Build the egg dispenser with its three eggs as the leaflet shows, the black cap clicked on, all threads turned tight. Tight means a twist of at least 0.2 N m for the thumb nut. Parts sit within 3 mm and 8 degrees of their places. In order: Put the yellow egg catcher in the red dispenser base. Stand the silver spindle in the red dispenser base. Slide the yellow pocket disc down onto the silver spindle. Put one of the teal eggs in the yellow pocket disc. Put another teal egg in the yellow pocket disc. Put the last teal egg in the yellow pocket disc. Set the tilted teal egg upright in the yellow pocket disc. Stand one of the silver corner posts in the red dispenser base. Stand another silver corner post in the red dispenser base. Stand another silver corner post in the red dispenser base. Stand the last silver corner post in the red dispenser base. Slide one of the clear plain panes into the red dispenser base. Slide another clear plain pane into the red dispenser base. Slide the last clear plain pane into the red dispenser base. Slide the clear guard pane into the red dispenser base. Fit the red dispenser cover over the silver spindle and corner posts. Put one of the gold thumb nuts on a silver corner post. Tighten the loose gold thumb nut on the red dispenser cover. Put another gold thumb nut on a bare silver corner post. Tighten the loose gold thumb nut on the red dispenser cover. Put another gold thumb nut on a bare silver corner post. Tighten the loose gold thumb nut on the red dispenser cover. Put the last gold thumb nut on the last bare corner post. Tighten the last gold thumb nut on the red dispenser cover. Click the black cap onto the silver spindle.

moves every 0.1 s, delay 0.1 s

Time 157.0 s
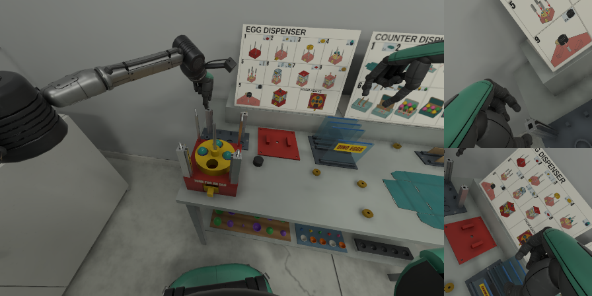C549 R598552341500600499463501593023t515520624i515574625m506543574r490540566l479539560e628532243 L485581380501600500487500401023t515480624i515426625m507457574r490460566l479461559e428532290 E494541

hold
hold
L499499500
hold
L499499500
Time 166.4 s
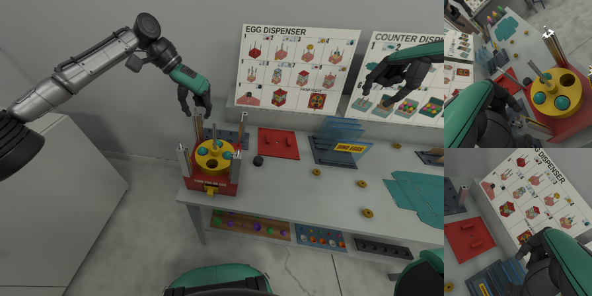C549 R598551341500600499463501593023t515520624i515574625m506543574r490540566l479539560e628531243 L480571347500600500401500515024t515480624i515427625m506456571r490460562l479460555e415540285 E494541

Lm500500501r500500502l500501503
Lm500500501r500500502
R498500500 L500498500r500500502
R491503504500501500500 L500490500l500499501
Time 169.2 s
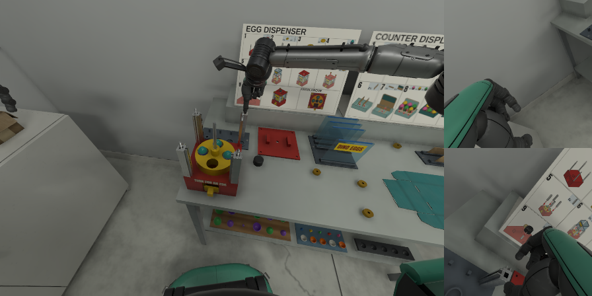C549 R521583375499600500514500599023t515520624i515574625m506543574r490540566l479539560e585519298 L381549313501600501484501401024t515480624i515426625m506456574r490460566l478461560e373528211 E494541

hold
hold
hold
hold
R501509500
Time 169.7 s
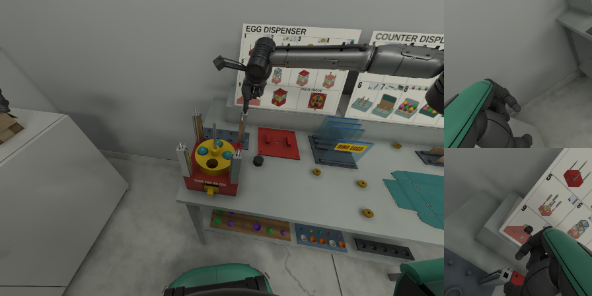C549 R521583375499600500514500599023t515520624i515574625m506543574r490540566l479539560e585519298 L379549313501600501487501401024t515480624i515426625m506456574r490460566l478461560e373527210 E494541

R501518499
R501522499
R500519499499500500500
R500511499
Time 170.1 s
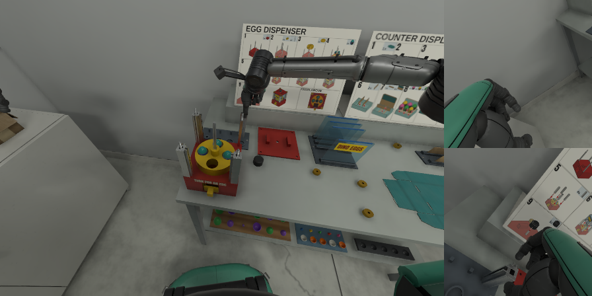C549 R521590375499600500514501599023t515520624i515574625m506543574r490540566l479539560e585521298 L379549313501600501487501401024t515480624i515426625m506456574r490460566l478461560e373527210 E494541

hold
hold
Rt500502500i500498500
Rt500504500i500495500
hold
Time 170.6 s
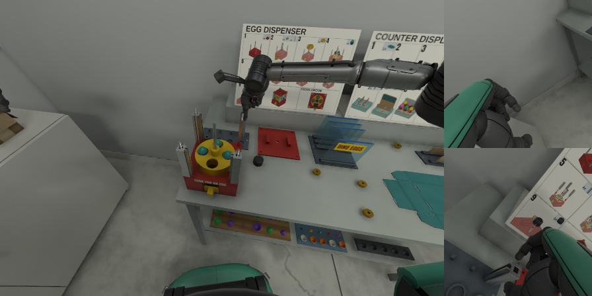C549 R521592374499600499514501599022t515521624i515573625m506543574r490540566l479539560e585523299 L379549313501600501487501401024t515480624i515426625m506456574r490460566l478461560e373527210 E494541

R500500500t500503500i500495500
Rt500503500i500495500
Ri500495500
Rt500503500i500495500
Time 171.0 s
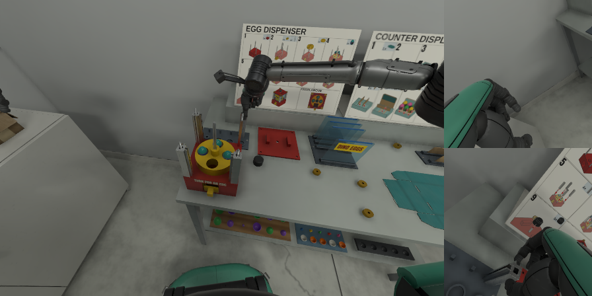C549 R521592374499600499514501599015t515525624i515567625m506543574r490540566l479539560e585523299 L379549313501600501487501401024t515480624i515426625m506456574r490460566l478461560e373527210 E494541

Rt500503500i500495500
Rt500500501i500499500
Rt501509498i501490497m500500499r500500499l500500499
Rt502520494i503480492m500500497r500500497l500500497
Rt503528490i505473489
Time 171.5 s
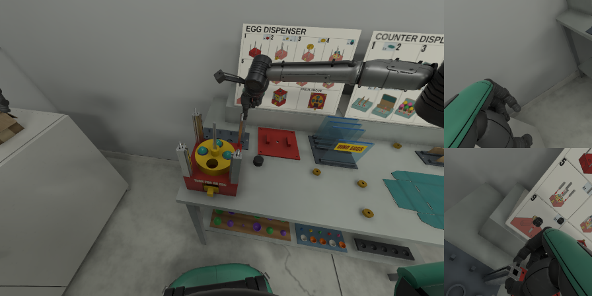C549 R521592374499600499514501599013t515526625i515564626m506543574r490540566l479539560e584523299 L379549313501600501487501401024t515480624i515426625m506456574r490460566l478461560e373527210 E494541

Rm500500497r500500497l501500497
Rt503527490i505474489m500500497r500500497l501501498
Rm500500497l501501498
Rt502527490m500500497r500500497l500500498
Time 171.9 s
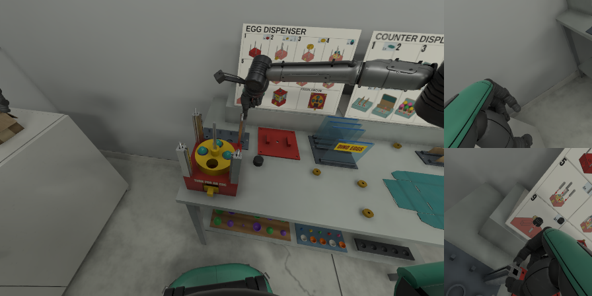C549 R521592374499600499514501599010t515528624i515562625m506544570r490540561l479540556e584523299 L379549313501600501487501401024t515480624i515426625m506456574r490460566l478461560e373527210 E494541

hold
R500498500i505473489m500500497r500500497l500500498
R500491500
R500482500m500500497r499501498l500501498e501491498
R500476499e500487498
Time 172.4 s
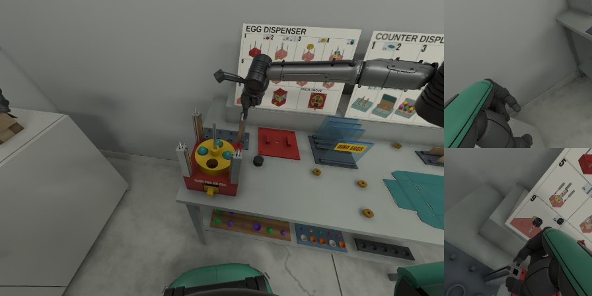C549 R521590375499600499514501599010t515528624i515563625m506544566r491540558l479540553e585522299 L379549313501600500487501401024t515480624i515426625m506456574r490460566l478461560e373527210 E494541

R500474499
R500473499m500501498r500501499l500501499
R500473500
R500473500500498500500
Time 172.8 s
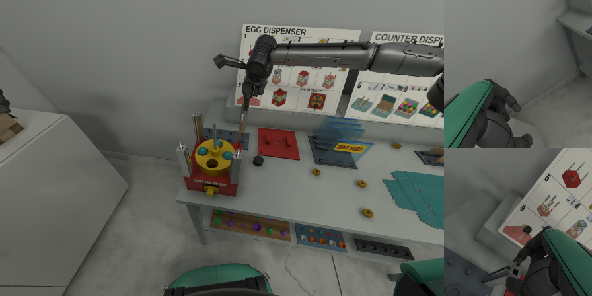C549 R521582375499600499514501599010t515528624i515563625m506544564r490541557l478541552e585518298 L379550313501600501487501401024t515480624i515426625m506456574r490460566l478461560e373528210 E494541

R500473500500496500500r500502499
R499472498500491500500
R499472497500485500500e508491493
R498471496500477500500e513492490
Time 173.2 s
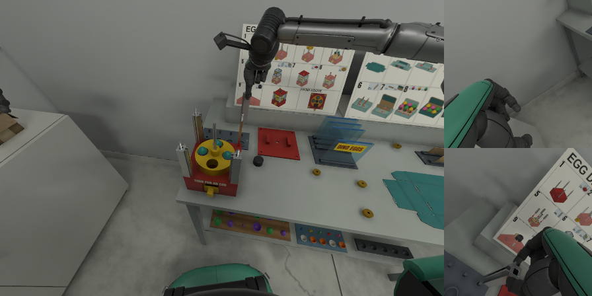C549 R521570375499600499510501599010t515528624i515563625m506545563r490543556l478542551e587514296 L379550313501600501487501401024t515480624i515426625m506456574r490460566l478461560e373527210 E494541

R497471494500471500500
R497473493500468500500
R497473492500467501500
R496476487500466501500
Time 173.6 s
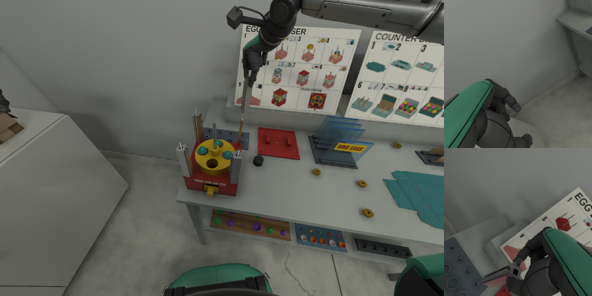C549 R520557372500600499469501595010t515528624i515563625m506545563r490543556l478542551e592512293 L379549313501600501487501401024t515480624i515426625m506456574r490460566l478461560e373527210 E494541

R495476481500467500500
R494475473500467500500e506498495
R493475466499467500500
R493475461499466500500
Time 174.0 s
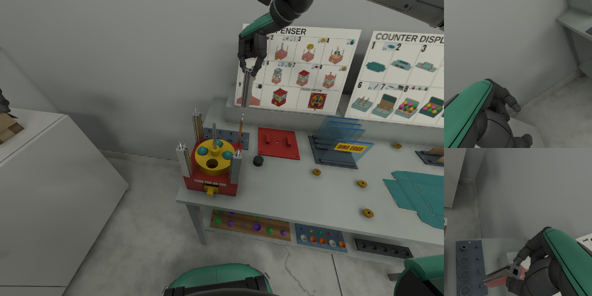C549 R518546365500600499428501570010t515528624i515563625m506545563r490543556l478542551e595513291 L379549313501600500487501401024t515480624i515426625m506456574r490460566l478461560e373527210 E494541

R493476459499467500500
R494478462499470500500
R494483468499475500500
R496494479499483500500
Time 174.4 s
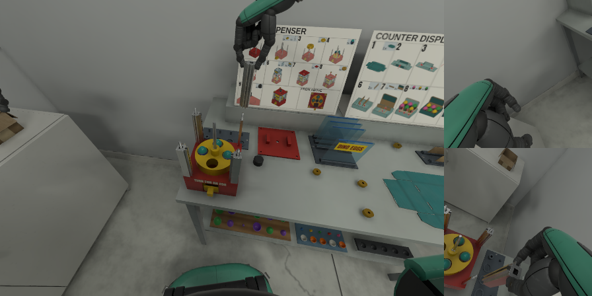C549 R515536349501600499405501530010t515528624i515563625m506545563r490543556l478542551e597513290 L379549313501600501487501401024t515480624i515426625m506456574r490460566l478461560e373527210 E494541

R498505490499492500500
R499507496499497500500
R500503499e500497499
Re500496499
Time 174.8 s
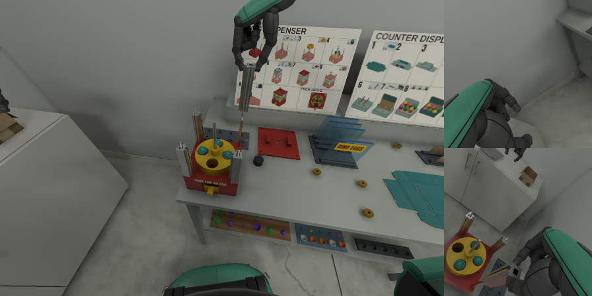C549 R514536343500600499401501514010t515528624i515563625m506545563r490543556l478542551e597515290 L379549313501600501487501401024t515480624i515426625m506456574r490460566l478461560e373527210 E494541

hold
hold
hold
hold
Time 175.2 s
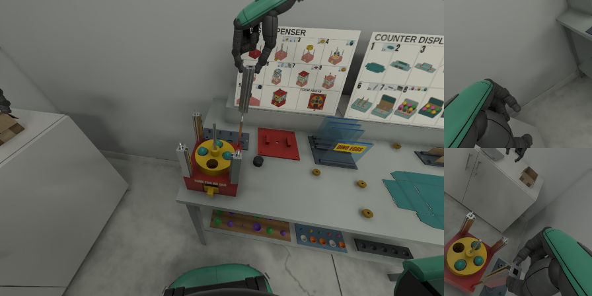C548 R514536343501600499401501514010t515528624i515563625m506545563r490543556l478542551e597514290 L379550313501600501487501401024t515480624i515426625m506456574r490460566l478461560e373528210 E494541

hold
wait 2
R499503500499501499500
R498507501499502499500
R498508501499502499500
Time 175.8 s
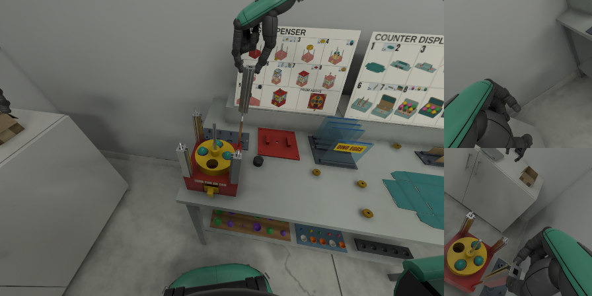C549 R514537343501600498401501515010t515528624i515563625m506545563r490543556l478542551e597514290 L379550313501600501487501401024t515480624i515426625m506456574r490460566l478461560e373528210 E494541

R499507500
R500505499
hold
R500499500
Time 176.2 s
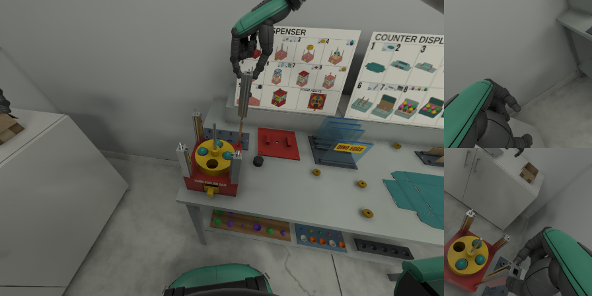C549 R514540343502600497401502516010t515528624i515563625m506545563r490543556l478542551e597515290 L379550313501600501487501401024t515480624i515426625m506456574r490460566l478461560e373528210 E494541

hold
R500500500
R500507499
R500514499
R500518500
